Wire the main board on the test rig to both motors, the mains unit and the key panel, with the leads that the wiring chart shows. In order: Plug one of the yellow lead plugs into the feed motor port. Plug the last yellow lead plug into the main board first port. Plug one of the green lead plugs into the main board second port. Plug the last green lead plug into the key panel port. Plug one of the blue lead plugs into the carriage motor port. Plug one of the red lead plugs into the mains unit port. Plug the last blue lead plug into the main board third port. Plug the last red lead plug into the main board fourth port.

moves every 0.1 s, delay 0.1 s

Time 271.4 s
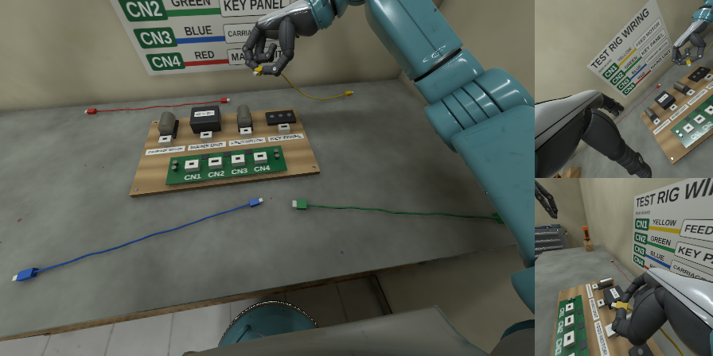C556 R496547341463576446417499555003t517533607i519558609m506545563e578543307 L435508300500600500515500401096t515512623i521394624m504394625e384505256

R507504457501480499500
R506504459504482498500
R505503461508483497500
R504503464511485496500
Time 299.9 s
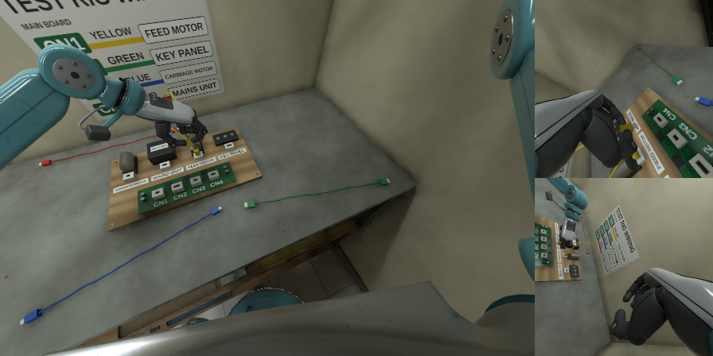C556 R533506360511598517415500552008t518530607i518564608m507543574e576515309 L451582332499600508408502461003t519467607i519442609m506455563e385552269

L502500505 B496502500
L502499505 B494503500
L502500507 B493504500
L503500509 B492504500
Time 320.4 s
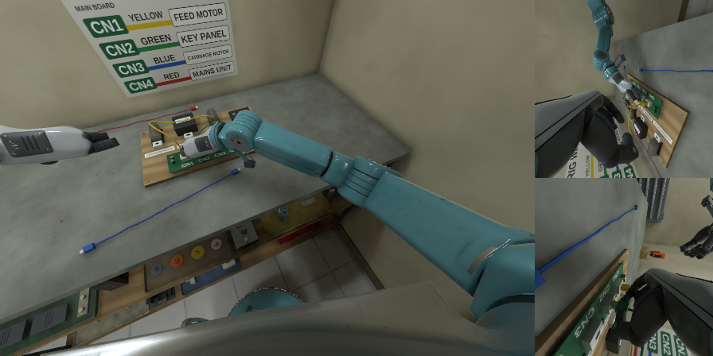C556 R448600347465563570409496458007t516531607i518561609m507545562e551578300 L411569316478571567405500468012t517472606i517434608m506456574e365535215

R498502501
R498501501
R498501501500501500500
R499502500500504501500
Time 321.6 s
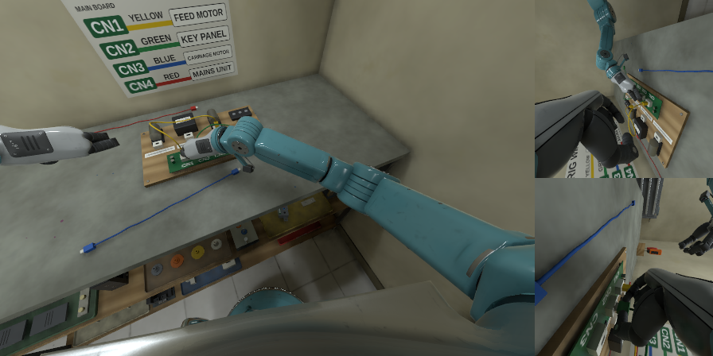C556 R448601347465563570408491462007t514531607i518561608m507545562e551581298 L411569317478571567405500468012t517472606i517434608m506456574e365535215

R500504501498501500500
R501505501497501501500
R501507501
R501509501
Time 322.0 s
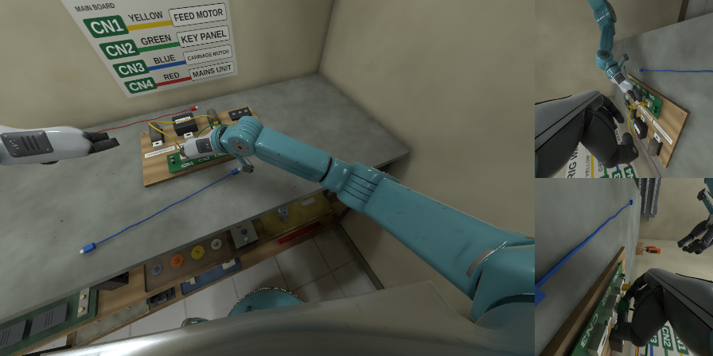C556 R448601347465564569408489463007t514531607i518562608m507545562e551581298 L411569317478571567405500468012t517472606i517434608m506456574e365535215

R501510500
R501510500
hold
hold
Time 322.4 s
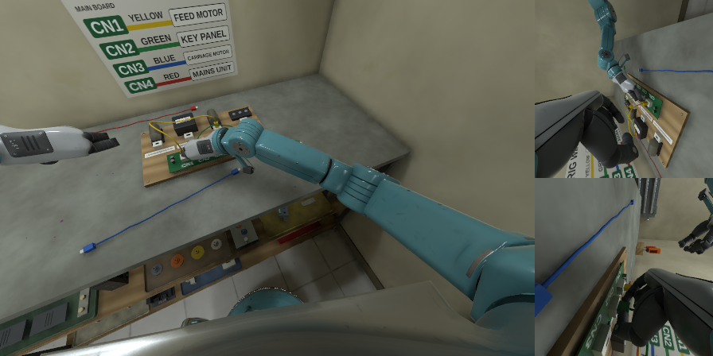C556 R448603347465563569408489463007t513531606i518562608m507545562e551581298 L411569317478571567405500468012t517472606i517434608m506456574e365535216

hold
R501504501500498497500t503507497i502491496 Lt500505501i500495500
R501501501501497496500t501500500i500499500
R501500501t500499500i500501500 Lt500504500
R501500501500499499500t499498500i499502500
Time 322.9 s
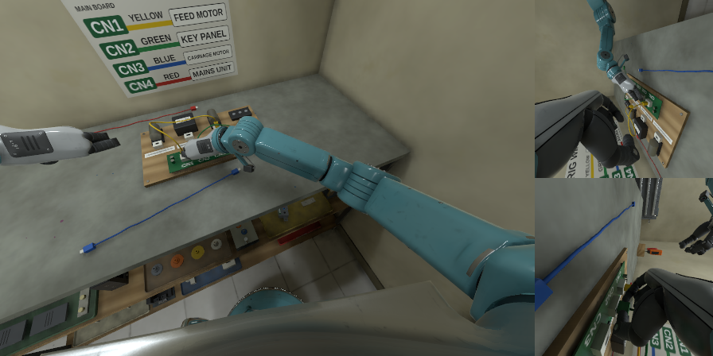C556 R448602347465564568408492461008t514531607i518562609m507545562e552580299 L411569317478571567405500468018t517476607i517430608m506456574e365535215

Rt499497500i500502500
R501500500t499497500i500502500
R504499493t501496500i499506499m500499504
R508496486t502497500i499505499m500498507
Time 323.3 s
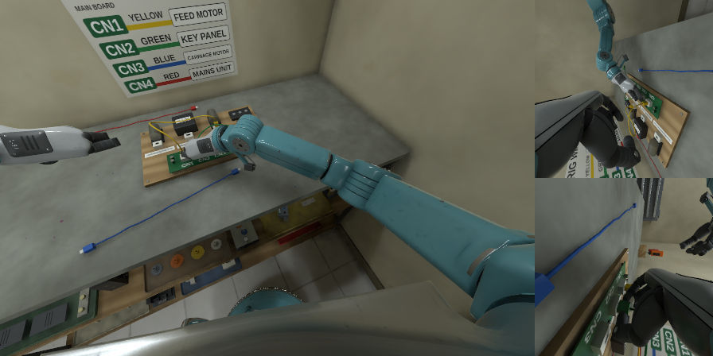C556 R448602347465564568409492460012t513528607i518565609m507545563e553580299 L411569316478571567405500468019t517477607i517429608m506456574e365535215

R511487479t503498500i500503499m500498507
R513478475m500500506
R514473473t502500500i500499500m500501505
R515471474
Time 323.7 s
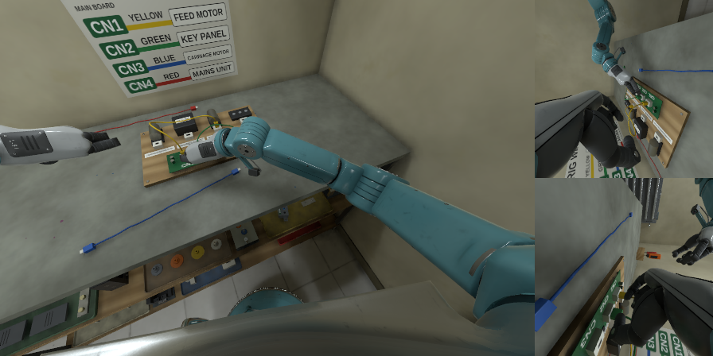C556 R453596338465564568409492460016t516525607i517569608m507543571e559582298 L411569317478571567405500468019t517477607i517429608m506456574e365535215

R520468482500501499500
R526466493499502499500 L502501501499499500500
R532465507499503499500 L511501505495496499500
R536466518499503498500 L521502510492492497500
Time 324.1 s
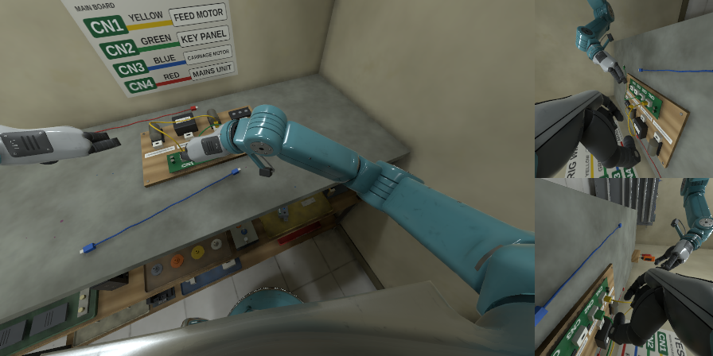C556 R463582332466565568408493462016t517525607i517568608m507544574e566578300 L411569317477572566406500467019t517477607i517429608m506456574e365537218

R537465525499503498500 L527502514489488495500
R537465525499504498500 L530502515488486494500e507518551
R538465524499504498500 L531502515488485494500
R538466524499504498500 L532502515488485493500
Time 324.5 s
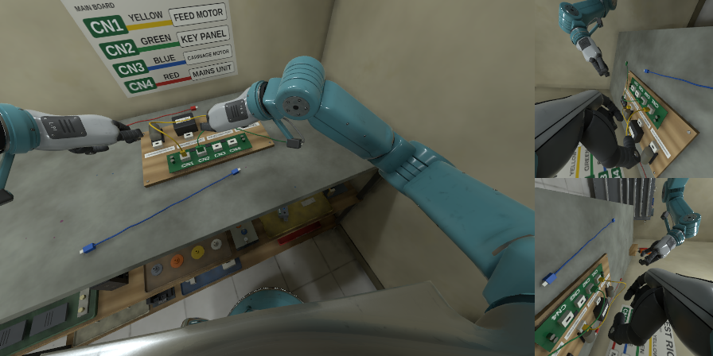C556 R478568341472566569406495467016t517525607i517568608m507544574e576568304 L423571322473583549413500451020t517477607i517429608m506456574e368544239

R538466524499504499500 L532503515489485492500
R538465524499504499500 L531503515489486492500
R538465524499504498500 L530503514490486491500
R538466524499504498500 L530503514490486490500
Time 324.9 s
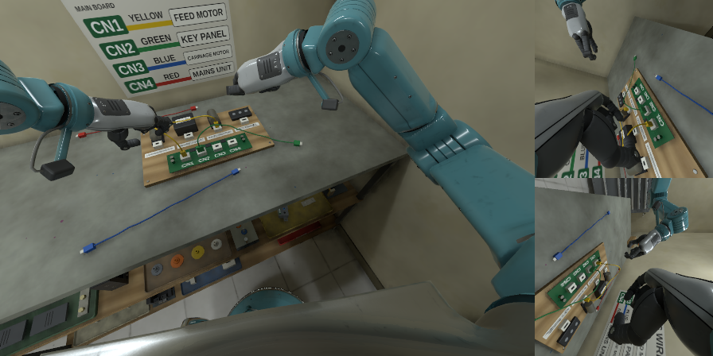C556 R495553352477568570404496472016t517525607i517568608m507544574e584558306 L436572327474592529425500434020t517477607i517429608m506456574e377548258

R537466524499504499500 L530503515491486490500
R538465524499504499500 L531503515491486489500
R538465524499504498500 L530503515492486489500
R538466524499504498500 L530504514493486489500
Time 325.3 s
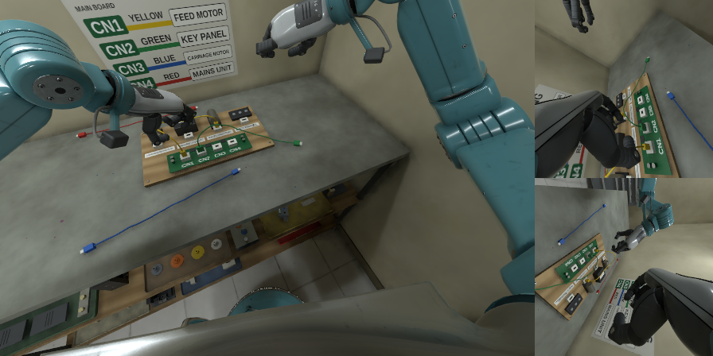C556 R511539362482569570403498477016t517525607i517568608m507544574e589548307 L449574333485598511440500420020t517477607i517429608m506456574e387551271

R537466523499504499500 L529504514493486488500e521503519
R537467523499504499500 L529504514494486487500
R535468522500504499500 L529503514495486487500
R530473519500504499500 L529505513495486487500
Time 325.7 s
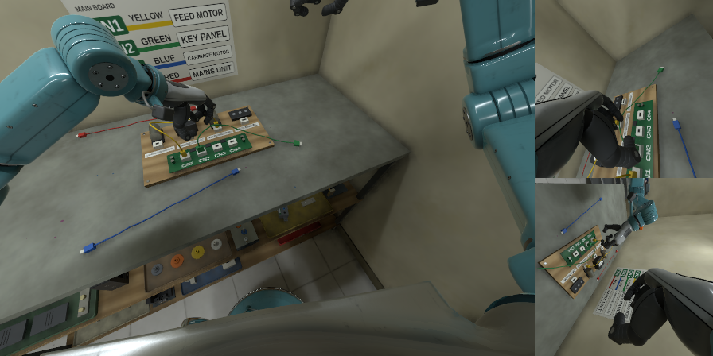C556 R527525371487571569402499483016t517525607i517568608m507544574e589537307 L462576338501600500458500409020t517477607i517429608m506456574e396553278

R518483511 L529504513496486487500
R507494504500501499500 L529504513496486487500
L529505513497486486500
L529505513498486486500
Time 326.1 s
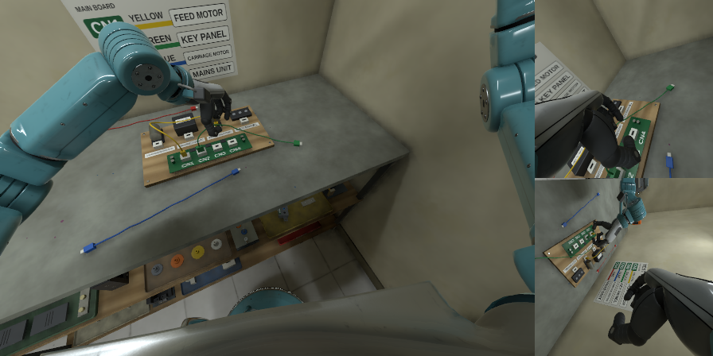C556 R533519375489571570401500485016t517525607i517568608m507544574e589533307 L475577344521598495477500403020t517477607i517429608m506456574e405558283

R499500500 L529505512499486486500
L529504512499486486500
L529505512500486486500
L529505512501485486500
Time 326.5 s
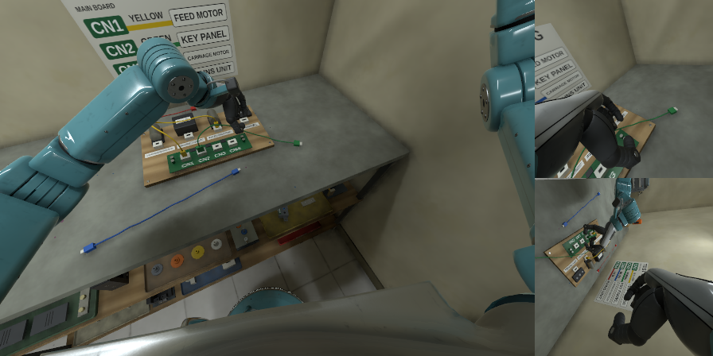C556 R533519375490571570401500485016t517525607i517568608m507544574e589533307 L487579348538592498495500400020t517477607i517429608m506456574e411562284

L530505511502485486500e520514502
L530505511502486486500
L530509511503487487500
L529513511503488488500
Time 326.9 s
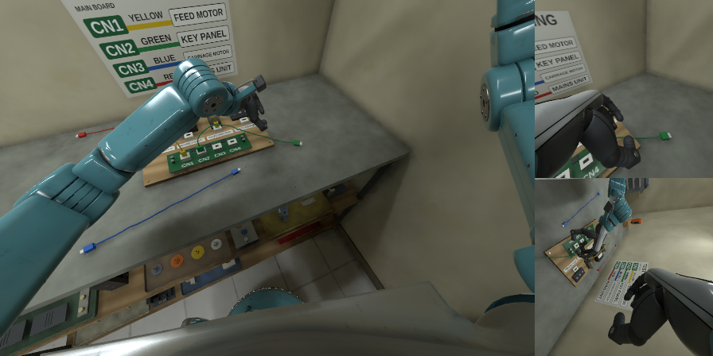C556 R533519375490571570401500485016t517525607i517568608m507544574e589533307 L501581354557581511518500402020t517477607i517429608m506456574e423570285

L524521508502492493500
L518526505501497497500
L510519502
L503507501
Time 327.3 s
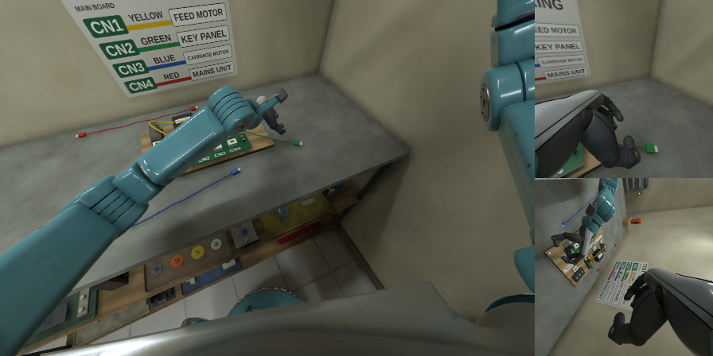C556 R533519375490571570401500485016t517525607i517568608m507544574e589533307 L511589357563576518527500404020t517477607i517429608m506456574e431575283

hold
hold
L507509503500506500500
L515519505500513500500
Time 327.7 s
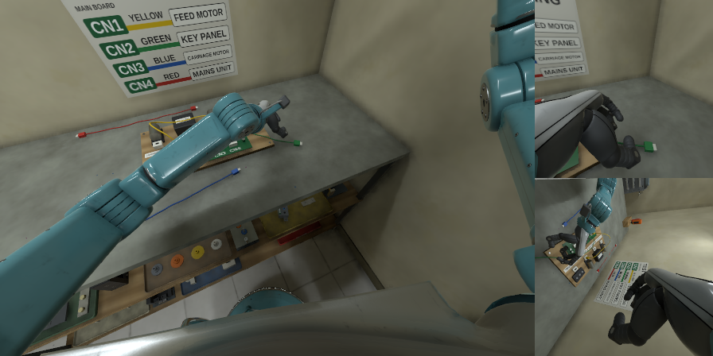C556 R533519375490571570401500485016t517525607i517568608m507544574e589533307 L511590358563575518527500404020t517477607i517429608m506456574e431576283

L520526506500517500500
L522527507500519500500
L522527507500519500500
L520526506500517500500e518486509
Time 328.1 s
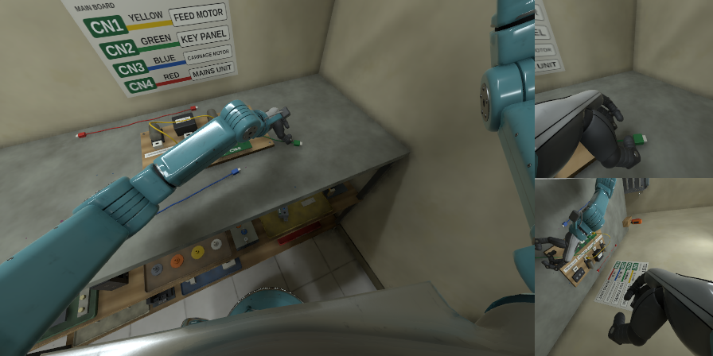C556 R533519375490571570401500485016t517525607i517568608m507544574e589533307 L520601360565576501502500400020t517477607i517429608m506456574e437574285

L514523505501512500500e513486508
L507519504501507500500e509490505
L503516501e506496502
L501513500e503498500
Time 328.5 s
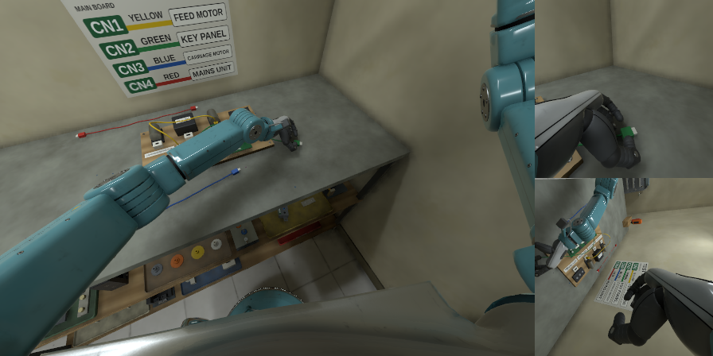C556 R533519375490571570401500485016t517525607i517568608m507544574e589533307 L525610361565576491486500401020t517477607i517429608m506456574e441569287

L500508500
L500503500
Li499500500
hold
Lt499500500
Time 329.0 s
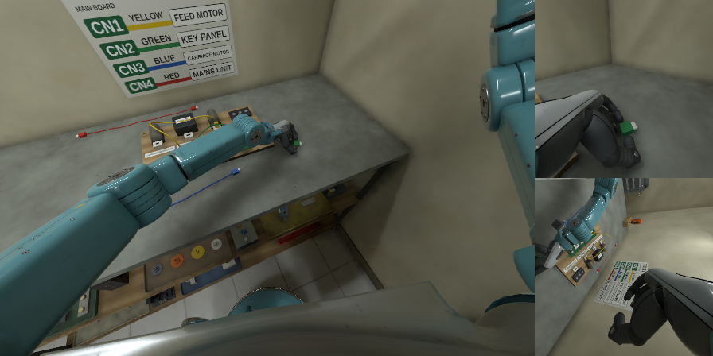C556 R533519375490571570401500485016t517525607i517568608m507544574e589533307 L525613361565576491486500401019t517477606i517429608m506456574e442569288

Lt500495500i500505500
hold
Li500505500
Li501505500
Lt500498500i501505500
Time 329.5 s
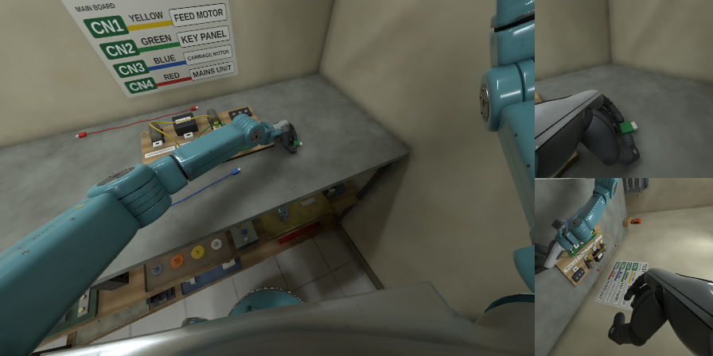C556 R533519375490571570401500485016t517525607i517568608m507544574e589533307 L525613361565576491487500401012t517473606i517434608m506456574e442569288

Lt500498500i501505500
Lt500497500i500505500
Lt499500500i500501500
Lt500495498i501506497m500500499
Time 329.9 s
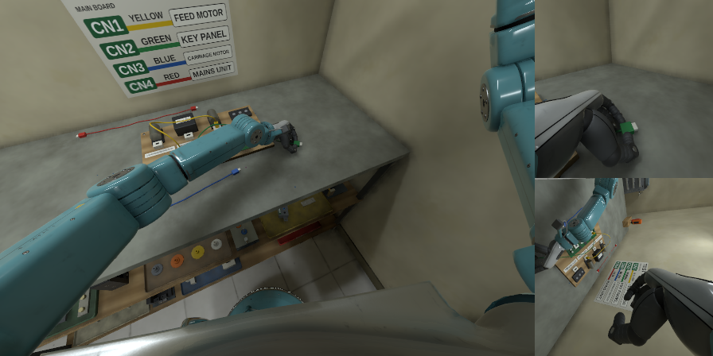C556 R533519375490571570401500485016t517525607i517568608m507544574e589533307 L525613361565576491487500401008t518471607i518439608m506456574e442569288

Lt501488495i502511494m500500497
L500498500t501487494i502513493e497495503
L500494500t501488495i502512494m500500497e495492504
L497489500t500490495i502511494m500500497e492492504
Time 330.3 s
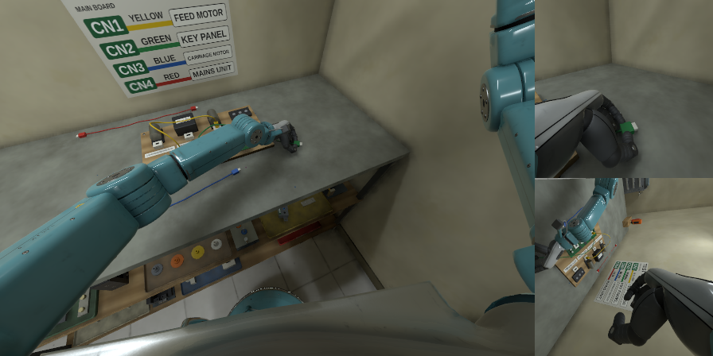C556 R533519375490571570401500485016t517525607i517568608m507544574e589533307 L525612361565576491487500401007t518470607i518439608m506456571e441568288

L492486500t500493497i502508496m500500497e487493502
L488484499m500500497
L486484499m500500497
L489488499i501508496m500500497
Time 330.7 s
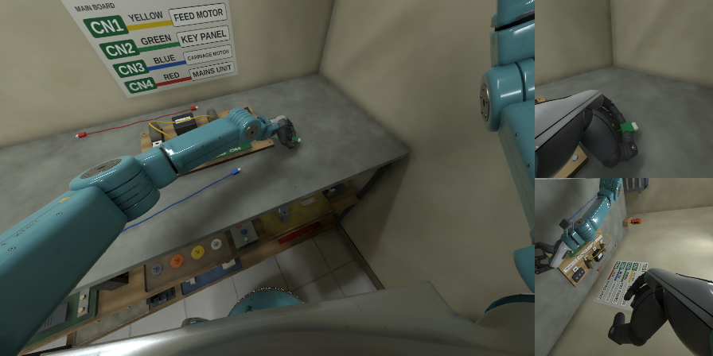C556 R533519375490571570401500485016t517525607i517568608m507544574e589533307 L522606361565576491487500401007t518469607i519439608m507456567e434565289

hold
L499498500m500500497
hold
hold
